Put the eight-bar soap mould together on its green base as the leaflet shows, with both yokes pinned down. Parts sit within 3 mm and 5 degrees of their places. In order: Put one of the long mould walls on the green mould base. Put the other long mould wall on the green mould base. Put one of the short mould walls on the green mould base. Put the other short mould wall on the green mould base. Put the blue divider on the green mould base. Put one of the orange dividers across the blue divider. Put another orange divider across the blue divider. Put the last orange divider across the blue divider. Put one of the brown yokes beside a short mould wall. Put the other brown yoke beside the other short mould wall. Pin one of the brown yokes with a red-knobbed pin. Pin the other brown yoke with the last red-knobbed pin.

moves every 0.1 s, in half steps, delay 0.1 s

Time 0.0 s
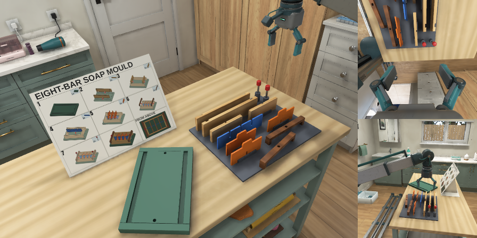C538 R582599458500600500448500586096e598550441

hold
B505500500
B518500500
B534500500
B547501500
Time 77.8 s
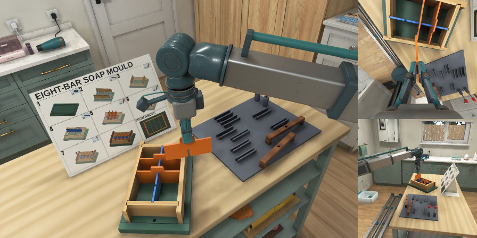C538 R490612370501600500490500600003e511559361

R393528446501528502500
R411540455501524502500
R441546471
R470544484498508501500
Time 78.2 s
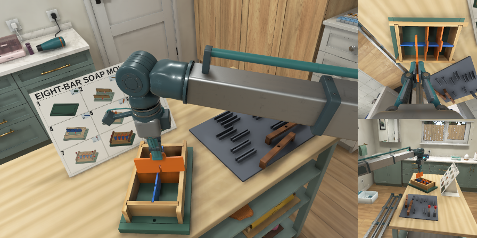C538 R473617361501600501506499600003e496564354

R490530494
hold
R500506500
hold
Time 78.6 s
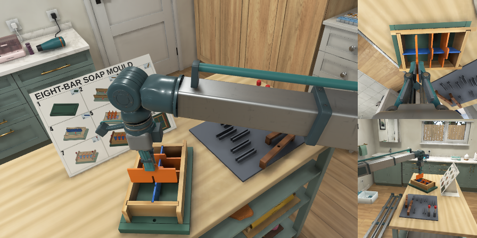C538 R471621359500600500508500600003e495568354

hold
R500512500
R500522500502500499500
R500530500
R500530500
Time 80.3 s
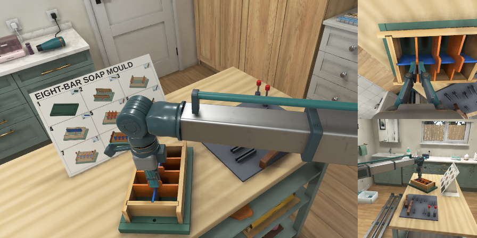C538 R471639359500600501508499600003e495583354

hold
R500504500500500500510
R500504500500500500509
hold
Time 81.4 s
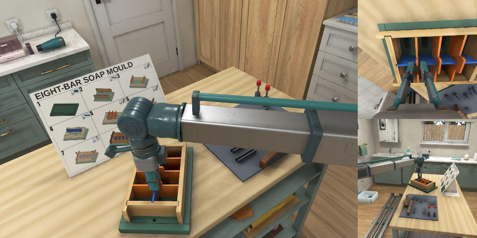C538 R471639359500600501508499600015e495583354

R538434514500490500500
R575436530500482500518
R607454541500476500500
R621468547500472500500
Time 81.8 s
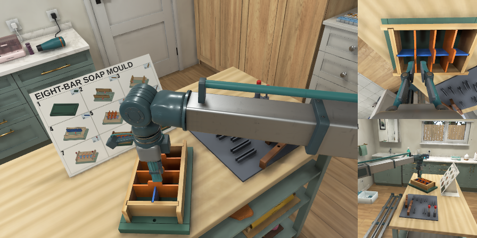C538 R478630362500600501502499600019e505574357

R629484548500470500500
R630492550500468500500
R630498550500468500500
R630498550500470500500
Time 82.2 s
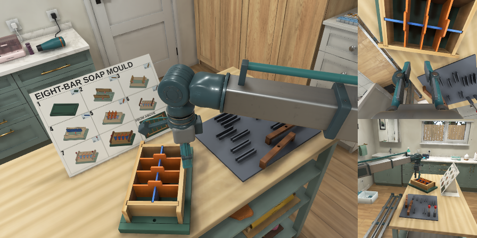C538 R499626370500600500484500599033e526572363

R630500550499470498500
R630500550499470498500
R630500550501468497500
R630500550502468499500
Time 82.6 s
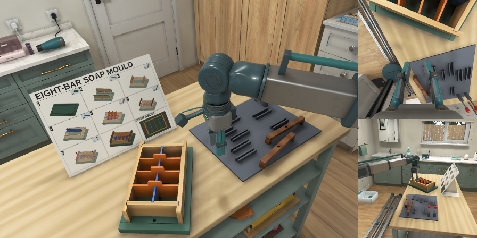C538 R521626379500600500467500594033e546572370

R631500549502470499500
R631502549500470500500
R631504549499470498500
R629510548499470498500
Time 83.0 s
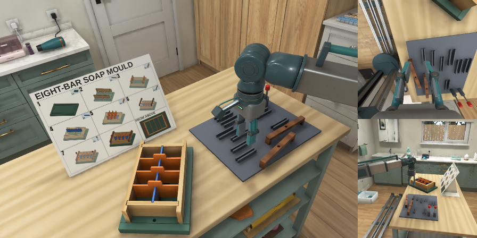C538 R542626387499600500451500587033e567573376

R627520549500470500500
R619532546500472500500
R586556533502480499500
R550576520502488499500
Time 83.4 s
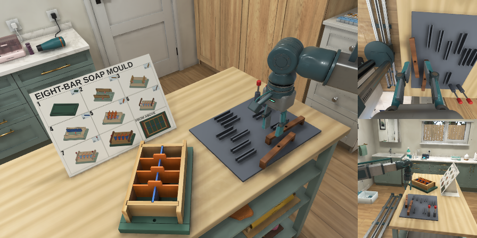C538 R563630395499600499437500578033e585577382

R520576508
R506564504
R502538499
hold
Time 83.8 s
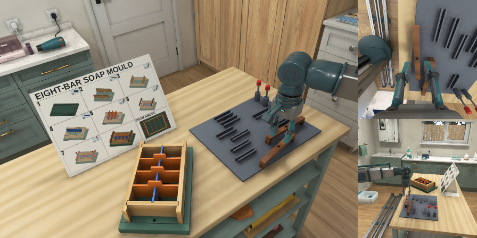C538 R567642397500600500434500575033e588587382

hold
hold
hold
R500514500
R500530500
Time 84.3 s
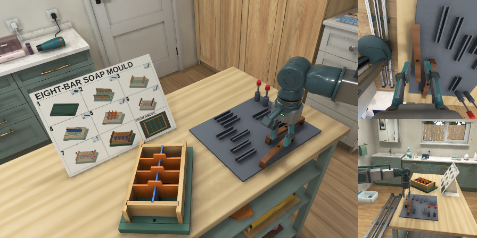C538 R567643397500600500434500575033e588587382

R500540500
R498540501
R498530501
R500522500
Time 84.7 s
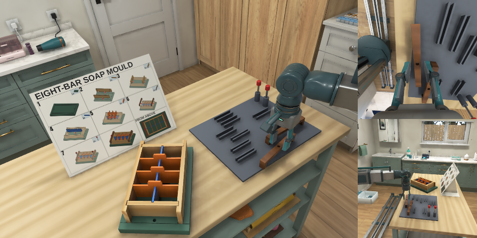C538 R567649397500600500434500575033e588593382

hold
hold
hold
R500500500499500498467
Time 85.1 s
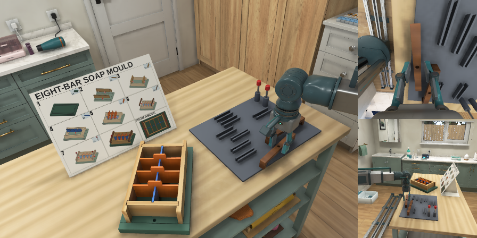C538 R567651397500600500434500575033e588594382

hold
hold
hold
hold
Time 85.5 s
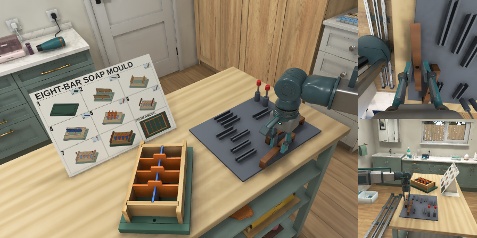C538 R567651397500600500434500575018e587594382

hold
hold
hold
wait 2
R500476500
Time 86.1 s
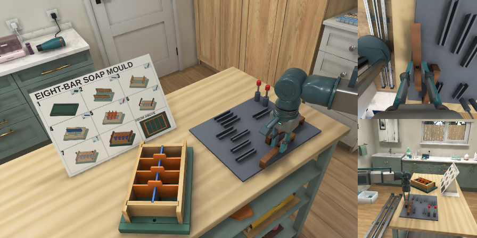C538 R567651397500600500434500575017e587594382

R500446500
R497408499
R491386496500502500500
R466382481500508500500
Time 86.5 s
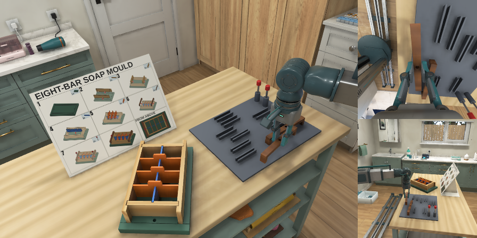C538 R567639396500600500434500575017e587584382

R438394466500514500500
R410420449500520500500
R392444440500524500500
R382468433500528500500
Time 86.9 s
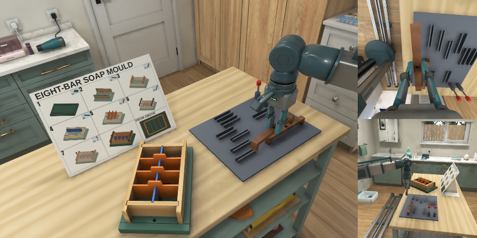C538 R554624389500600500442500581017e576571377

R377482432498528501500
R376492430498530501500
R376496430498530501500
R376500430500530500500
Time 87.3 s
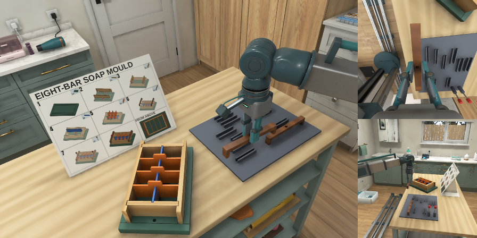C538 R534622378501600500457500590017e556569368

R376500430501528502500
R376500430501528502500
R376500430499528503500
R375500428498528501500
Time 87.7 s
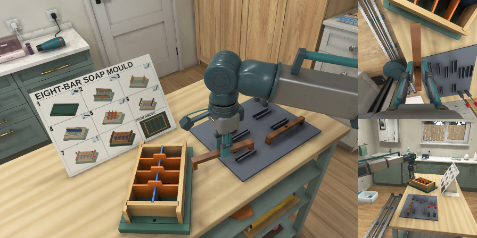C538 R513622366500600501472500596017e537568358

R376500430498530501500
R376500430500530500500
R376502430500530500500
R376506430500528500500
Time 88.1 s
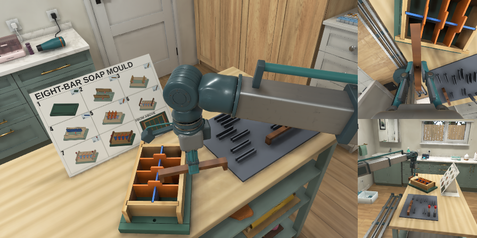C538 R493622354501600500489500599017e517568349

R377512432498528501500
R388522437499526503500
R404530447499522503500
R437538462501514502500
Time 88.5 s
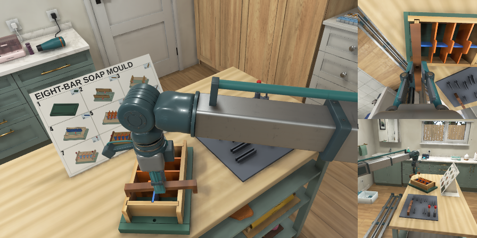C538 R474625344500600500504500600017e498571340

R465540479500508500500
R487532491
hold
hold
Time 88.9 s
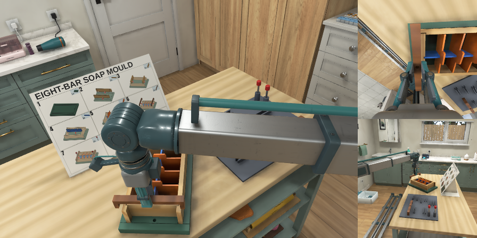C538 R469631341500600500508500600017e494576337

hold
hold
R501510502
R501520502
R501528502
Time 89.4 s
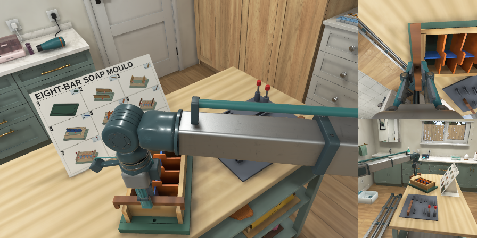C538 R469632341500600500508500600017e494577338

R500528500
R500528500
R500528500
R500526500
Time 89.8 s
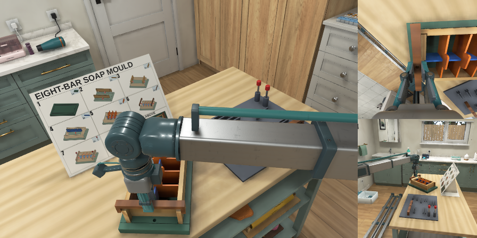C538 R469637341500600500508500600017e494581338

R500520500
R500512500
hold
hold
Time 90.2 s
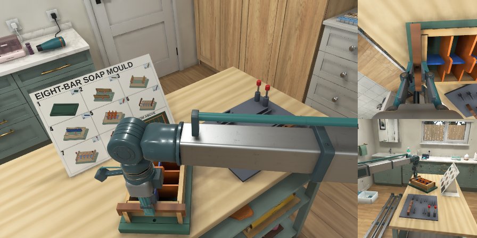C538 R469639341500600500508500600017e494583338

hold
hold
R500502500500500500512
hold
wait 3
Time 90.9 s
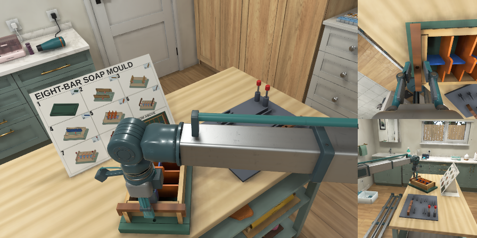C538 R469639341500600500508500600029e494583338

hold
R503474501
R510448506
R538432528500494500500
R571436549500488500504
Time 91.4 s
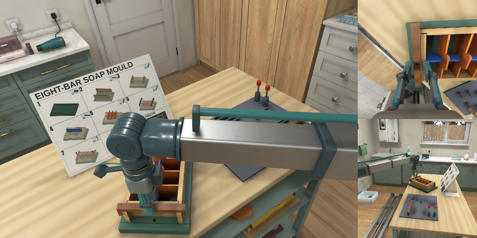C538 R471633342500600500507500600029e496578339

R600454571500484500500
R615470579500482500500
R620486584500480500500
R621494583500480500500
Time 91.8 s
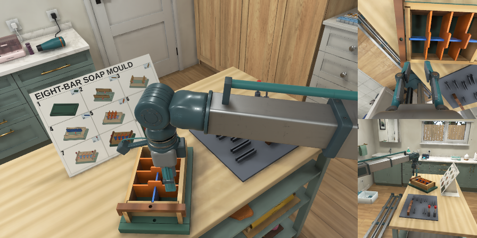C538 R488627355500600500497500600033e513572349

R621498583500480500500
R622498584500480500500
R620500585502480499500
R620500585502480499500
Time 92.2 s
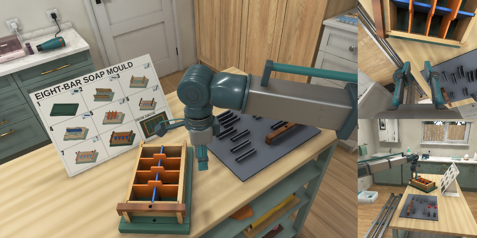C538 R509626369499600500485500599033e533572361

R622500584502480499500
R622500584499480498500
R622500584499480498500
R620500585500482500500
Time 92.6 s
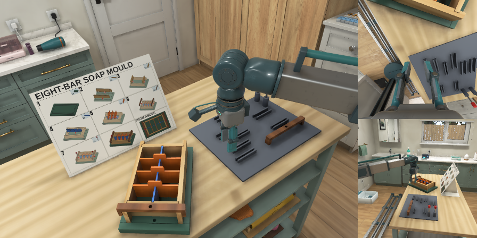C538 R529626383500600499474501597033e552573373

R622500584502482499500
R622500584502480499500
R622502584502480499500
R620502584502480499500
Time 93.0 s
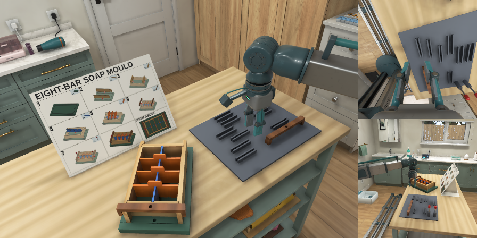C538 R549626397500600500463500593033e570573384

R620504584500480500500
R620506584500480500500
R620516584500482500500
R615530579502482499500
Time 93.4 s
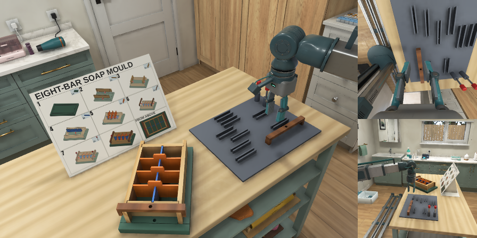C538 R569627411499600499453500588033e588574396

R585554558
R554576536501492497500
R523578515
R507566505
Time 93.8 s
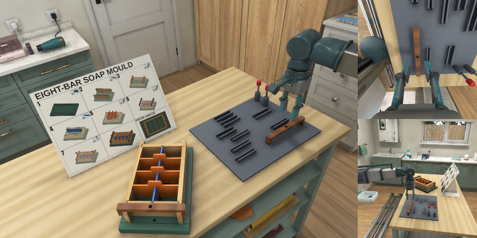C538 R580638419500600499448500585033e598583402

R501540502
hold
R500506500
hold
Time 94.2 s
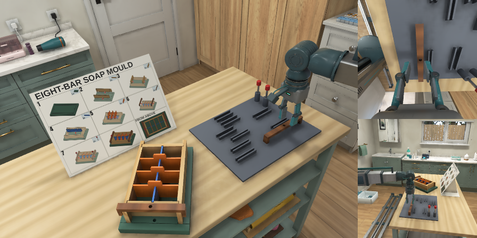C538 R581643420500600500448500585033e598587402

hold
hold
R490496512
R481492525
R469492540
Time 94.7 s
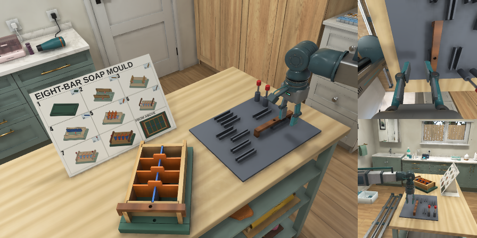C538 R580643420500600500448500585033e597587403

R463496547
R466504544
R474508533
R485508519
